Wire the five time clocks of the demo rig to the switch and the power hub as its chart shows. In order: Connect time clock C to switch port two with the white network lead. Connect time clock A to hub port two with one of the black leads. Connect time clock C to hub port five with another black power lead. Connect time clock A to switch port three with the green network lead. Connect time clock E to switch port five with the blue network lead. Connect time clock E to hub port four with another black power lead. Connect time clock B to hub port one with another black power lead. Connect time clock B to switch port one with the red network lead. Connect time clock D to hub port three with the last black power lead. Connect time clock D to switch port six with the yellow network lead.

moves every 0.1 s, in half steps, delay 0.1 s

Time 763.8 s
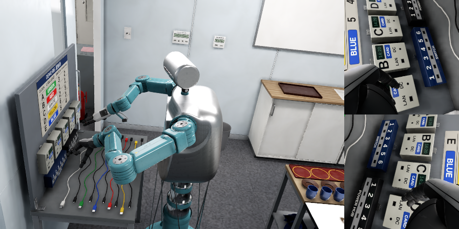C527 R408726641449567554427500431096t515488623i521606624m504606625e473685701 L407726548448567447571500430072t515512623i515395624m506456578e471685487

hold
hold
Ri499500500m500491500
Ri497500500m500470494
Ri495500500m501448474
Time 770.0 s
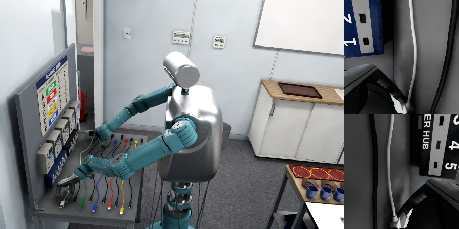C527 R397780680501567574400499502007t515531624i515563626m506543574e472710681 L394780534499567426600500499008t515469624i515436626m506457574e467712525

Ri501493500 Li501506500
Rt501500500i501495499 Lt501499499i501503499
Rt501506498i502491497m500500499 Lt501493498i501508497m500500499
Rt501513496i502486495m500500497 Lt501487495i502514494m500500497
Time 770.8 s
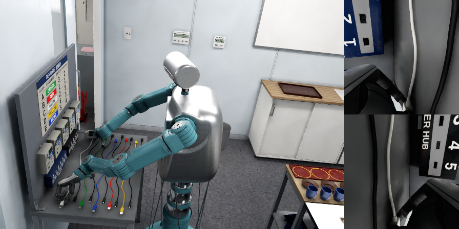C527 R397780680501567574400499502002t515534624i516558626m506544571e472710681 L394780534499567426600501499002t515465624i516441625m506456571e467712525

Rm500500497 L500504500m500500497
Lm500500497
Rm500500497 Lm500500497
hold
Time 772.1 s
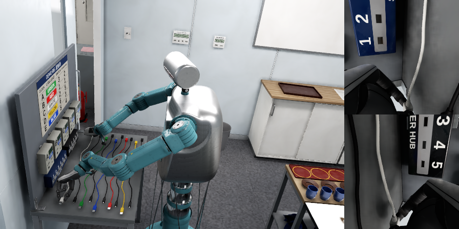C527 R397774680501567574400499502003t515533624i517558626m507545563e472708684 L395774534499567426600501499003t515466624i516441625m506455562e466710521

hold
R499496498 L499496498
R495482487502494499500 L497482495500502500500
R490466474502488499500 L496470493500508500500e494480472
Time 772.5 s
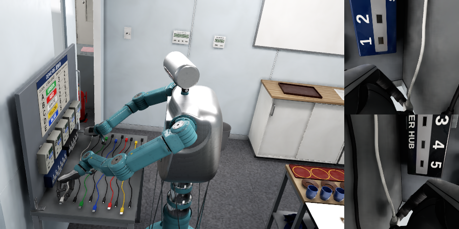C527 R397774680501567574400500502004t515533624i516558626m507545563e472708684 L394774534499567426600500499003t516466624i516440626m506455562e466710521

R481464460502478499500 L489470501500518500500
R473470451503468501500e489480506 L483474511500528500500
R472476445503462501500e489480504 L483480519500532500500
R475476443501462502500 L483480519500534500500
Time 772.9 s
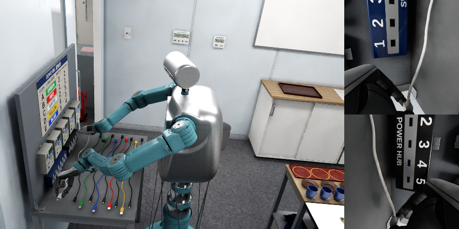C527 R392766670487566574402500483004t515533624i516558626m507545563e470703685 L391767535487567427599500483003t516466624i516440626m506455562e465706513

R480476438500462500500 L486480519500534500500
R483476436502462499500 L491482521500534500500
R487478434503462501500 L494484522500534500500
R489478433501462502500 L496484523500534500500
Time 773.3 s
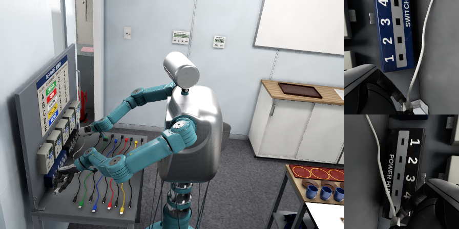C527 R388762658469565569409500459004t515533624i516558626m507545563e469701686 L388764539471567431592500462003t516466624i516440626m506455562e466703508

R492478431501462502500e492484498 L499484523500534500500
R497478428501462502500e489482497 L503484526500532500500
R501478427501462502500e492484498 L505484525500532500500
R504480427501462502500e492486498 L507486526500534500500
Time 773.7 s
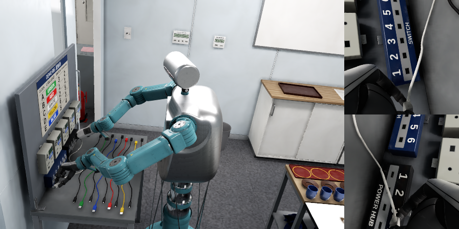C527 R385757643450564559424500435004t515533624i516558626m507545563e467698685 L388760544455567440580500440003t516466624i516440626m506455562e467700502

R505476426501462502500 L509486525500534500500t499493498m500500501
R510478426501462502500 L512488523500534500500e504478475
R512478425501462502500 L514490522500534500500
R514478426501462502500 L514492522502534499500
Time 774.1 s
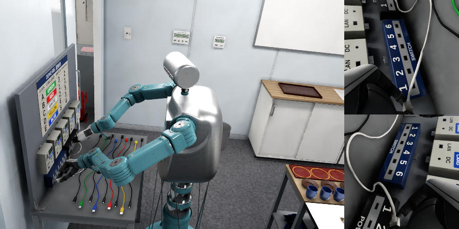C527 R386752627435562543445500417004t515533624i516558626m507545563e465695684 L389757550442566453563500422003t515466624i516440626m506455563e468696497

R516478425501462502500t502509498 L515498519502532499500
R517478427501462502500 L512506518500532500500
R517478427498462501500 L508512523500534500500
R515478428498462501500e483470482 L505518525500534500500
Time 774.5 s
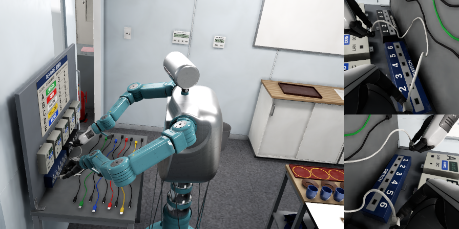C527 R389747608423560521474500404003t516533625i516559626m507545563e463691681 L392757556431566471539500408003t514466624i516440626m506455563e470693492

R513480432501462502500 L505522529500534500500
R512482434501462502500 L506522531500534500500
R511484441499462503500 L506522531500534500500
R510488444499462503500 L505522529502532499500
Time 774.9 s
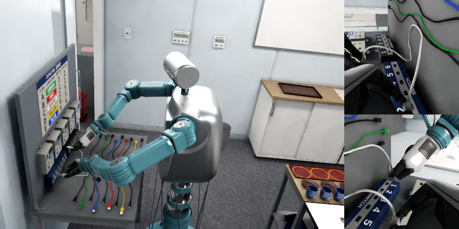C527 R391743594420559502498500400003t516533625i516559626m507545563e460686677 L393761562426566487518500402003t514466624i516440626m506455563e469694493

R511490449499462503500 L494522519499524498500t502493498
R511490453498464501500 L480522509499514498500
R507490459500468500500 L472514504500506500500
R501490465501472502500 L473508501
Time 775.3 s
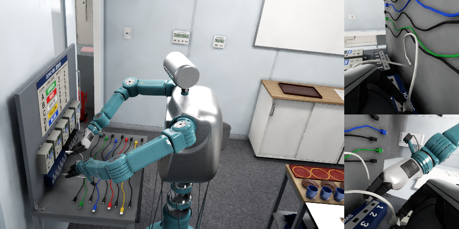C527 R394740582421558479526500403003t516533625i516559626m507545563e457680671 L391766567426567500500500400003t515466624i516440626m506455563e466694498

R500492479500484500500 L484502500
R501498493500494500500 L494500501
hold
L500500500
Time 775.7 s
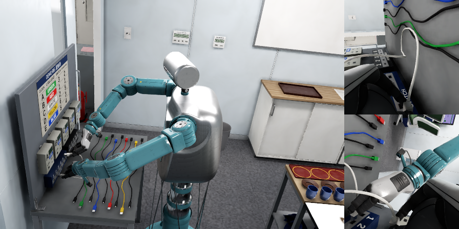C527 R394739577424557469538500408003t516533625i516559626m507545563e455675666 L387767567425567501499500400003t515466624i516440626m506455563e465694501

hold
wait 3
L496502497506502499500
L494502497510504497500
L491500496508502498500
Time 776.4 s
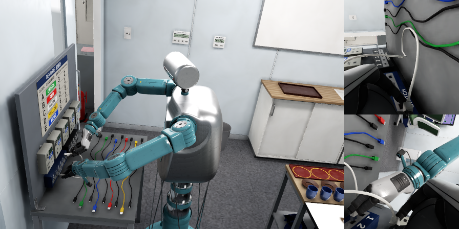C527 R394739577424557469538500408003t516533625i516559626m507545563e455676666 L387767567426567502499502400003t515466624i516440626m506455563e465695501

L493500499
L496500500500502500500
L494500501
L493500499500502500500
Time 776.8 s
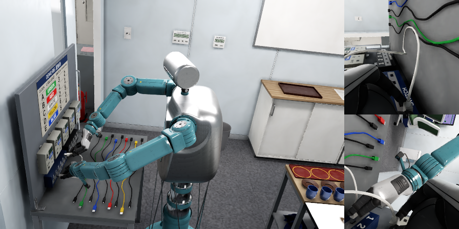C527 R394739577424557469538500408003t516533625i516559626m507545563e455676666 L386767567426567505497505400003t515466624i516440626m506455563e465695501

L493500499500504500500
hold
Lt500493498i501509497
Lt500491498i502511497
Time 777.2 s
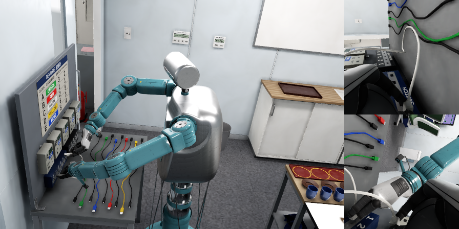C527 R394739577424557469538500408003t516533625i516559626m507545563e455676666 L385767567427567507495505400003t516466624i516440625m506455563e464695503

Lt500489497i502512496
Lt500487496i502513495
Lt500486495i502515494
Lt501484495i503516494
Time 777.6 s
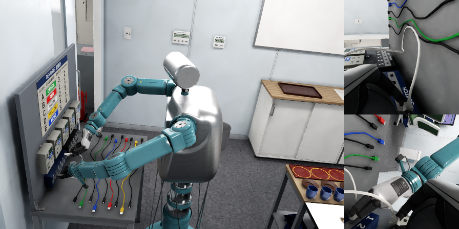C527 R394739577424557469538500408003t516533625i516559626m507545563e455676666 L385767567427568507495505400003t516466624i516441625m506455563e464695503

L496500497498502501500t502475490i505524489
L492500498496506500500t504464482i507535480
L487500498496506500500t504463481i508536479
L483498498496506500500i508537478
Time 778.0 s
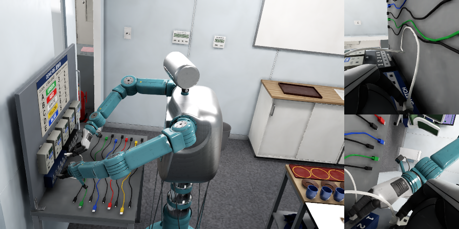C527 R395739577424557469538500408003t516533625i516559626m507545563e455676666 L384767567427568508492503400001t516465624i516442625m506455563e463694504

L482498496
L483498493
L481498494
L481496494
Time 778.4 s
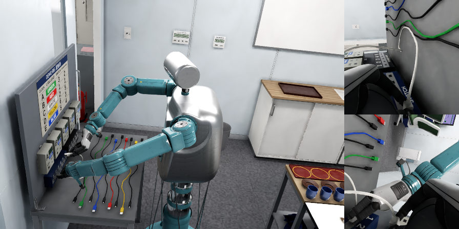C527 R395739577424557469538500408003t516533625i516559626m507545563e455676666 L383767566427568509490502401001t516464624i516441625m506455563e462693505

L482496496
L484502500
L484502500
L484502495
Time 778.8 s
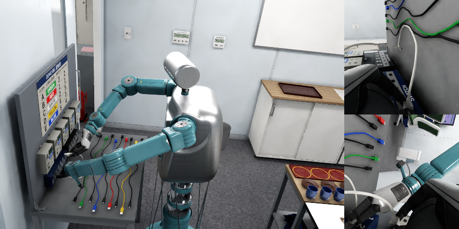C527 R395739577424557469538500408003t516533625i516559626m507545563e455676666 L382767566427568509490502401001t517464624i516441625m506455563e462693506

L483504493
L485502493
L485500494t503464480
L492500498501496502500
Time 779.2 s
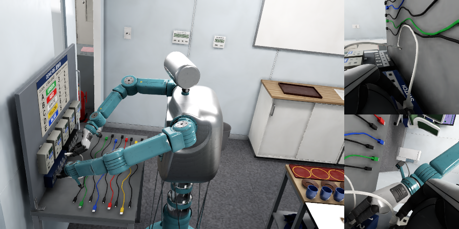C527 R395739577424557469538500408003t516533625i516559626m507545563e455676666 L382767566427568509489502401001t517464624i516441625m506455563e462693507

L496500500503492501500
L496502500503490501500
L496500500503492501500
hold
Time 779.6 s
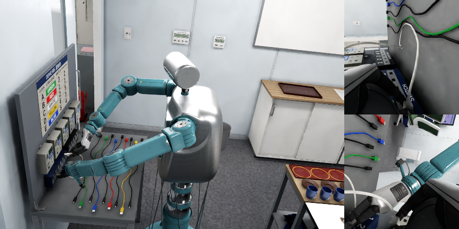C527 R394739577424557469538500408003t516533625i516559626m507545563e455676666 L382767567427568507494503400001t516464623i516441625m506455563e462694506

hold
L497500499t503470486i506531484
Lt501488496i502513496
L497500499500498500500t500501500i500499500
L497498499t500501500
L499496498t500501500i500499500
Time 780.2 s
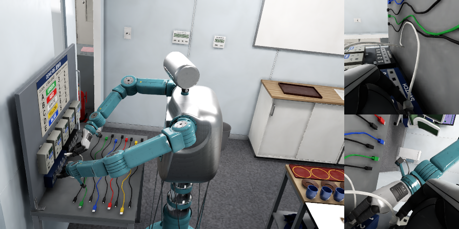C527 R394739577424557469538500408003t516533625i516559626m507545563e455676666 L382767567427568506496504400003t516465624i516440626m506455563e463694505

R501498502 L506492499t500501500i500499500
R504494511499506498500 L522482499t500505500i500496500m500500501
R506486524500512496500 L538470499t499507500i499493499m500502504
R510480535502518495500 L556450502501502502500i499495499m500503505
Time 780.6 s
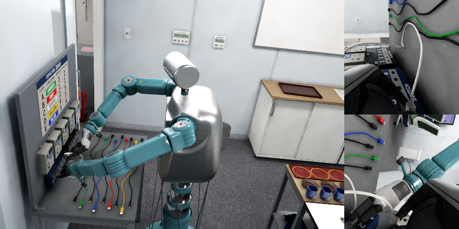C527 R395738578424558470537500407003t516533625i516559626m507545563e455675667 L384765566427568506496504400007t516468624i516437626m506455563e463692502

R512476543503520494500 L565432503501504502500t499503500i499498500m500500505
R514476547502522492500 L568422508499510503500m500500504
R514476551501524493500t501510497 L564420517497514504500
R511482558501524493500t501509497i500492498 L557418528498516505500m500500502
